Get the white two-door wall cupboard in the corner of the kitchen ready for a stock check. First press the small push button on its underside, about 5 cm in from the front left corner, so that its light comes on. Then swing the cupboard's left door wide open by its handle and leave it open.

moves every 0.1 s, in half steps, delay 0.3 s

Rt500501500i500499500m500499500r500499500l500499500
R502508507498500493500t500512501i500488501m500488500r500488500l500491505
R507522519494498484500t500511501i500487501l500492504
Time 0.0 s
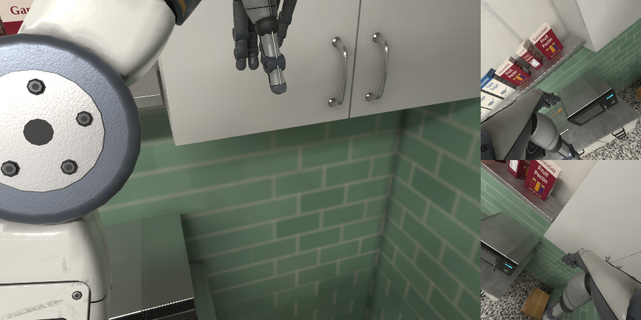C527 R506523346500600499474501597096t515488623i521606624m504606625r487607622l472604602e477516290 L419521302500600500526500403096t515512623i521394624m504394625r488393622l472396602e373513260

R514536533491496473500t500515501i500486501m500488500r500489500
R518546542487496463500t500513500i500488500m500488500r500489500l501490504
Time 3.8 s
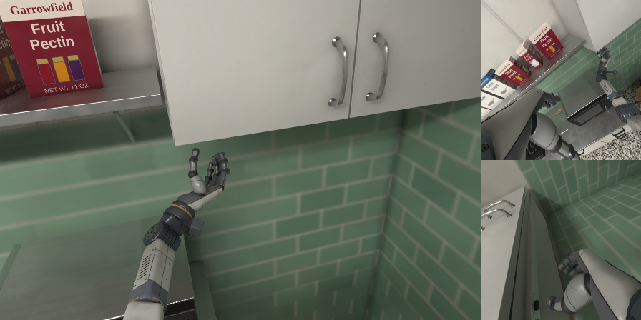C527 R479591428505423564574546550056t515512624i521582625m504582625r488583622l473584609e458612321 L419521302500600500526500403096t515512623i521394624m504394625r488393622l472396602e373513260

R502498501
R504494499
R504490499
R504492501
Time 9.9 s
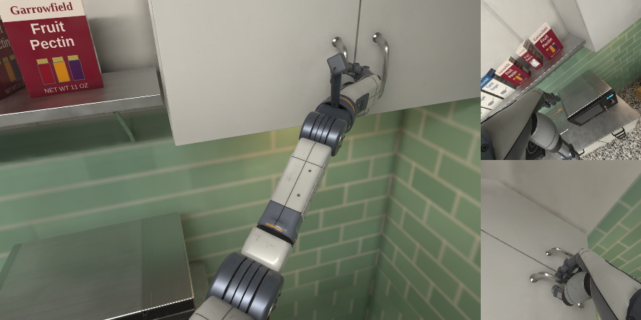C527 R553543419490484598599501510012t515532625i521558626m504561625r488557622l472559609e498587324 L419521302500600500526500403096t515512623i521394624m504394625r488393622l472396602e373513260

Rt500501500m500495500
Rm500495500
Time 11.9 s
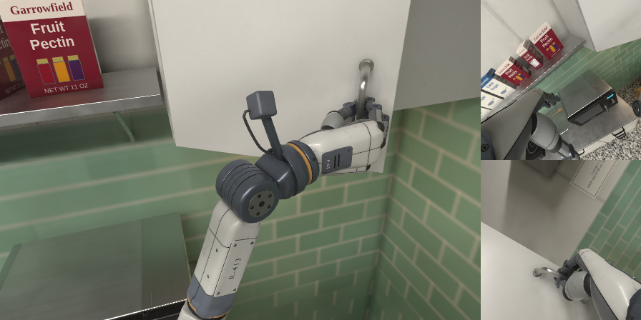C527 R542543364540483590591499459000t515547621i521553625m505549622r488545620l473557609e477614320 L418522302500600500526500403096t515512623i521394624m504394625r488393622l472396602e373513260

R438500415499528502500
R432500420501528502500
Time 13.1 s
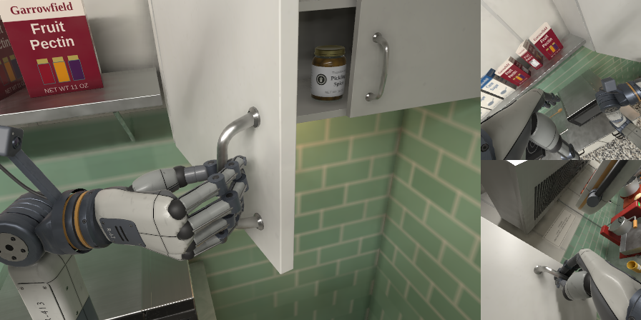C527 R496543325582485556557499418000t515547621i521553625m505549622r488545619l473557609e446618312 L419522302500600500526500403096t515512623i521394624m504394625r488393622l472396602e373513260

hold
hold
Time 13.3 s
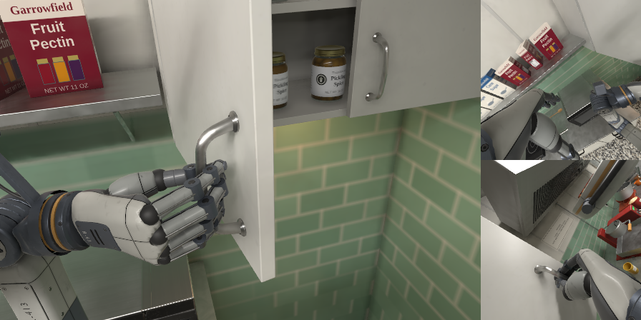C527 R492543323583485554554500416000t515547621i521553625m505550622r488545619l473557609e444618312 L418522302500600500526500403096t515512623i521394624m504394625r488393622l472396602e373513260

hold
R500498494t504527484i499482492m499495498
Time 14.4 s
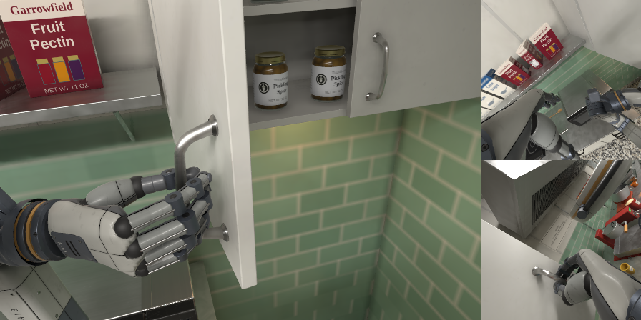C527 R487543320583485553554500416013t515534623i521564625m506559623r488557620l473564609e447617313 L419521302500600500526500403096t515512623i521394624m504394625r488393622l472396602e373513260

R447540465499502496500t500502501r500511499e504518486
R462532473l501503499e501514490
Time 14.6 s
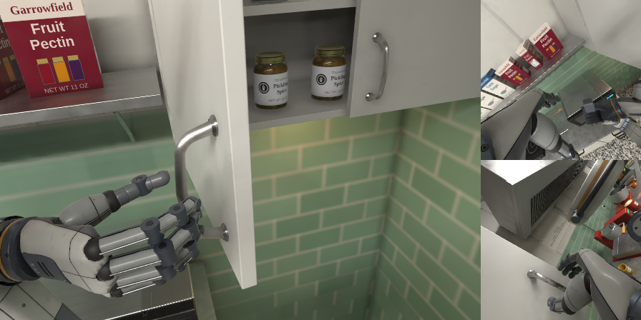C527 R482546316583484553554500416068t515501624i521585626m505583626r488582623l471585610e449618314 L419521302500600500526500403096t515512623i521394624m504394625r488393622l472396602e373513260

R479518484501500498500i500501500e503506497
hold
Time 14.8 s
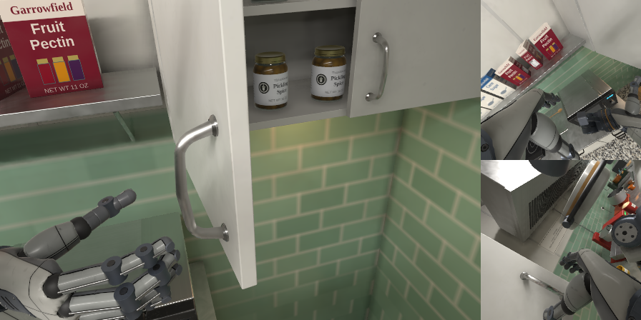C527 R475550311583482553553499415087t515493624i521596626m505594625r488592623l472596607e452619314 L419522302500600500526500403096t515512623i521394624m504394625r488393622l472396602e373513260

Rm500501500
hold
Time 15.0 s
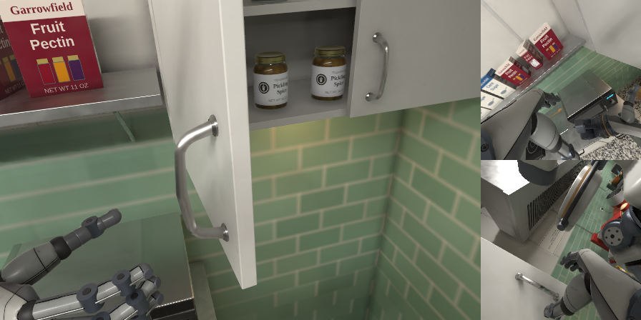C527 R471553309583482552553499415085t515497624i521596625m504596625r488597622l473597606e451621312 L419521302500600500526500403096t515512623i521394624m504394625r488393622l472396602e373513260

hold
hold
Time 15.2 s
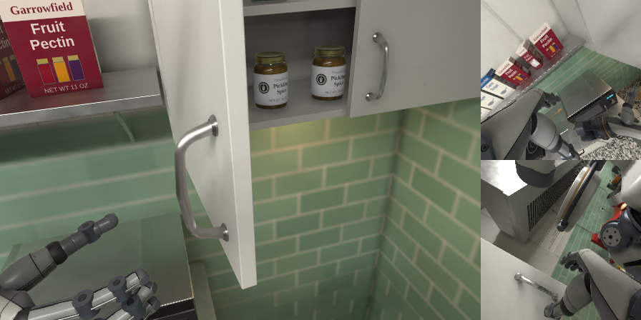C527 R471554308583481553553499415085t515497624i521597625m504596625r488597622l473597606e452621312 L419521302500600500526500403096t515512623i521394624m504394625r488393622l472396602e373513260

hold
hold
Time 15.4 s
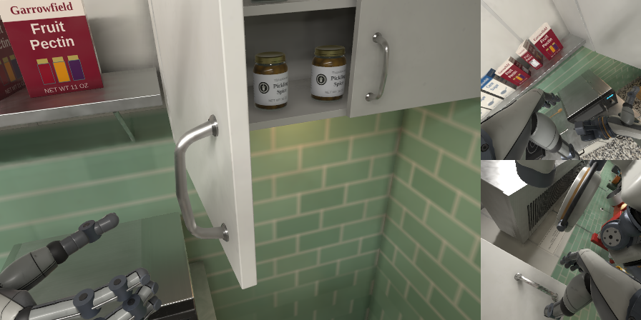C527 R471554308583481553553499415085t515497624i521597625m504597625r488597622l473597606e452621312 L419521302500600500526500403096t515512623i521394624m504394625r488393622l472396602e373513260

hold
hold
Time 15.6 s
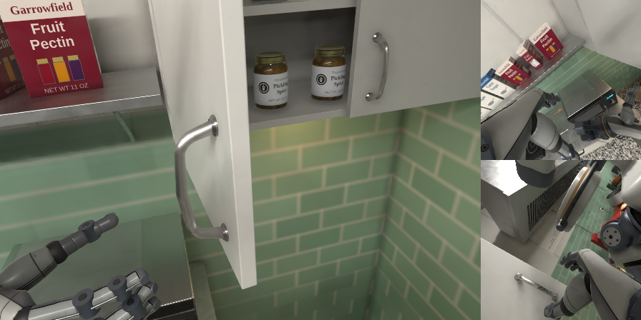C527 R471554308583481552553499415085t515497624i521597625m504597625r488597622l473597606e452621312 L419521302500600500526500403096t515512623i521394624m504394625r488393622l472396602e373513260

hold
hold
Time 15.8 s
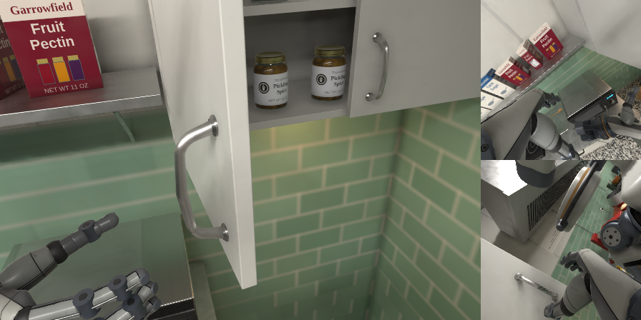C527 R471554308583481552553499415085t515497624i521597625m504597625r488597622l473597606e452621312 L419521302500600500526500403096t515512623i521394624m504394625r488393622l472396602e373513260

hold
hold
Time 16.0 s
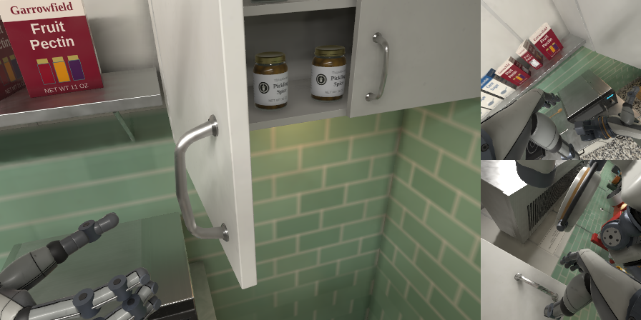C527 R471553308583481552553499415085t515497624i521597625m504597625r488597622l473597606e452621312 L419521302500600500526500403096t515512623i521394624m504394625r488393622l472396602e373513260

done
